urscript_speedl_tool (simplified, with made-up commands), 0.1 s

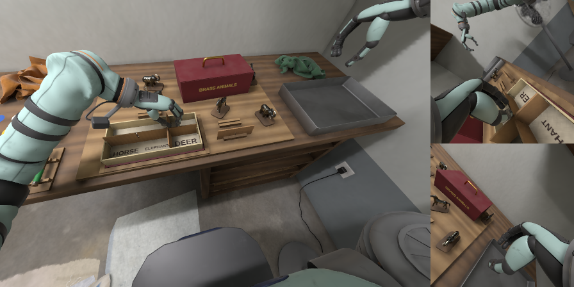R 312 153 356, 0 100 0, -24 0 97, 32, tips 13 17 104, 18 62 105, 4 62 105. L -103 320 271, 22 97 5, -95 22 -23, 11, tips 13 -29 104, 17 -52 105, 4 -52 106. Base. Camera 399, 5 84 54, 100 -6 0

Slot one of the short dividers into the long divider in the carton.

right: speedl(in_tool([0.000, 0.000, 0.000, 0.00, 0.00, 0.00]), a=5)
right: rq_move(153)
right: set_thumb([0.000, 0.000, 0.000])
right: set_index([0.000, 0.000, 0.000])
right: set_middle([0.000, 0.000, 0.000])
left: speedl(in_tool([-0.003, -0.008, -0.032, 0.00, 0.00, 0.00]), a=5)
left: rq_move(203)
left: set_thumb([0.007, 0.012, -0.005])
left: set_index([0.000, 0.000, 0.000])
left: set_middle([0.000, 0.000, 0.000])
set_base([0.000, 0.000, 0.00])
